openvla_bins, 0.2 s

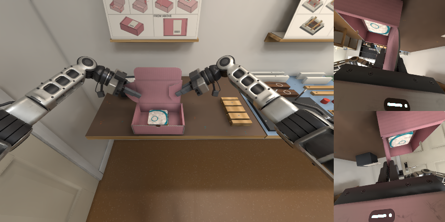R 50 -81 553, -82 40 41, 1 73 -68, 5. L -124 -81 552, 82 38 43, -1 -74 68, 26. Base. Head 0 47. Camera 481, 0 -68 -73

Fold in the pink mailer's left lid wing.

128 128 128 128 128 128 0 126 128 128 128 128 128 59 128 128 128 128 128
